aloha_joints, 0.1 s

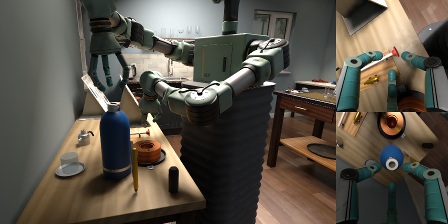R joints 102 1 -82 49 -134 139 102, 573 -9 308, -12 -1 -99, 23 97 -4, 49, tips 0 -33 147, 28 16 147, -28 16 147. L joints 65 1 -81 102 -128 85 -132, 330 -196 98, -21 -49 -85, -92 39 0, 44, tips 0 30 147, 26 -15 147, -26 -15 147. Torso joints 434. Base. Camera 811 599 391, -58 -77 -26, -80 60 1
[1.143, 0.020, -1.412, 1.777, -2.241, 1.489, -2.303, 0.31, 0.000, 0.030, 0.147, 0.026, -0.015, 0.147, -0.026, -0.015, 0.147, 1.779, 0.015, -1.439, 0.858, -2.335, 2.421, 1.773, 0.34, 0.000, -0.033, 0.147, 0.028, 0.016, 0.147, -0.028, 0.016, 0.147, 0.434, 0.000, 0.000, 0.000]

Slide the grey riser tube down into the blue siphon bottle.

[1.134, 0.016, -1.417, 1.769, -2.247, 1.484, -2.305, 0.30, 0.000, 0.028, 0.147, 0.024, -0.014, 0.147, -0.024, -0.014, 0.147, 1.780, 0.015, -1.439, 0.858, -2.335, 2.420, 1.773, 0.34, 0.000, -0.032, 0.147, 0.028, 0.016, 0.147, -0.029, 0.016, 0.147, 0.434, 0.000, 0.000, 0.000]
